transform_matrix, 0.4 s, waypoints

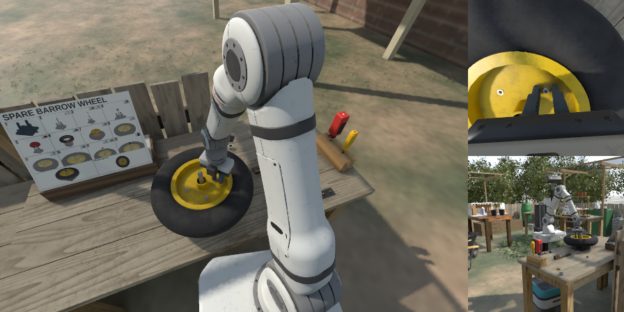R 445 144 122, 3 2 -100, -53 -85 -3, 20. Base. Head -7 49. Camera 1 140 757, 65 -8 -75, -13 -99 0
matrix: 0.846 -0.532 0.027 0.445 -0.532 -0.846 0.024 0.144 0.010 -0.035 -0.999 0.122; gripper: 0.020
base: 0.000 0.000 0.000
head: -0.128 0.854

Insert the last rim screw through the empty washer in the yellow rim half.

matrix: 0.847 -0.531 0.024 0.444 -0.532 -0.847 0.020 0.144 0.010 -0.030 -1.000 0.139
base: 0.000 0.000 0.001
